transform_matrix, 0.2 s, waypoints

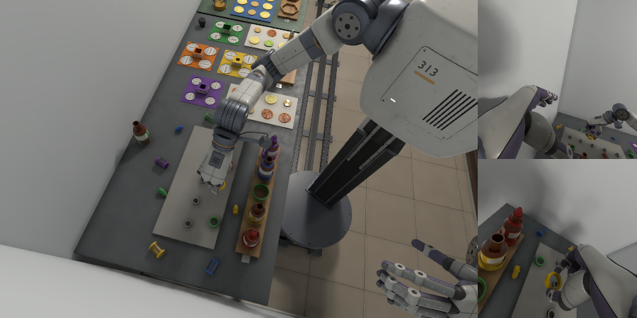R 463 -278 135, 0 0 -100, 95 31 0, 16, tips 15 24 124, 15 68 125, 6 44 63, -10 42 57, -21 42 51. L 425 113 414, -9 -85 -52, -85 34 -41, 96, tips 15 11 123, 21 -104 125, 4 -104 125, -13 -105 122, -28 -103 103. Base. Camera 662 -72 860, -37 -27 -89, -67 74 5
right matrix: -0.310 0.951 0.002 0.463 0.951 0.310 0.001 -0.278 0.000 0.002 -1.000 0.135; gripper: 0.016; thumb: 0.015 0.024 0.124; index: 0.015 0.068 0.125; middle: 0.006 0.044 0.063; ring: -0.010 0.042 0.057; little: -0.021 0.042 0.051
left matrix: -0.526 -0.846 -0.086 0.425 -0.403 0.337 -0.851 0.113 0.749 -0.413 -0.518 0.414; gripper: 0.096; thumb: 0.015 0.011 0.123; index: 0.021 -0.104 0.125; middle: 0.004 -0.104 0.125; ring: -0.013 -0.105 0.122; little: -0.028 -0.103 0.103
base: 0.000 0.000 0.000

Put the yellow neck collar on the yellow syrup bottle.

right matrix: -0.252 0.968 0.002 0.450 0.968 0.252 0.001 -0.218 0.000 0.002 -1.000 0.152; gripper: 0.002; thumb: 0.016 0.036 0.122; index: 0.017 0.056 0.122; middle: 0.006 0.045 0.062; ring: -0.010 0.043 0.056
left index: 0.021 -0.103 0.125; middle: 0.004 -0.105 0.125
